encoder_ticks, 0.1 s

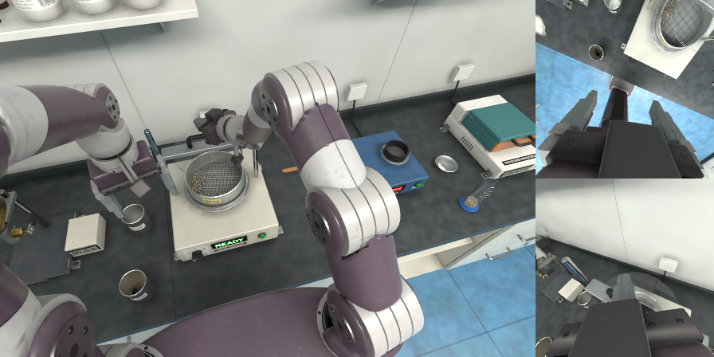R joints -11 40 13 96 -38 -39 21, 639 7 400, 74 53 -42, 58 -81 0, 0. L joints -10 10 -8 123 0 55 24, 367 134 482, 0 0 -100, 24 -97 0, 94. Torso joints 945. Camera 13 -19 961, 57 -16 -81, -26 -96 0
1928,2503,2196,3138,1611,1609,2283,0,1933,2165,1953,3447,2050,2676,2321,94,945

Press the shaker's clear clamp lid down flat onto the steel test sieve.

1927,2503,2197,3138,1614,1608,2281,0,1934,2165,1953,3447,2050,2676,2321,94,945
